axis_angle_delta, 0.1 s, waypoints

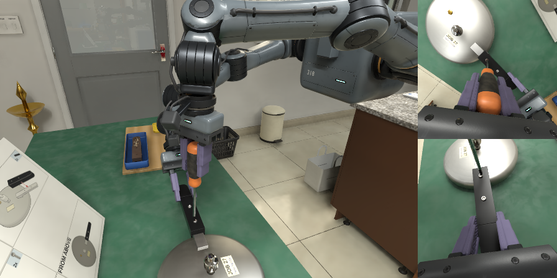R 666 131 55, 8 70 -71, 99 -11 0, 33. L 672 230 209, 5 0 -100, 49 -87 3, 30. Base. Camera 827 649 499, -36 -81 -45, -91 41 0

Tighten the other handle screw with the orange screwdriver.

right position: 0.0 0.0 0.0; rotation: -0.94 0.19 0.30 0.4; gripper: 0.1
left position: 0.0 0.0 -0.5; rotation: 0.05 0.02 -1.00 15.1; gripper: 0.0
base: 0.0 0.0 0.0
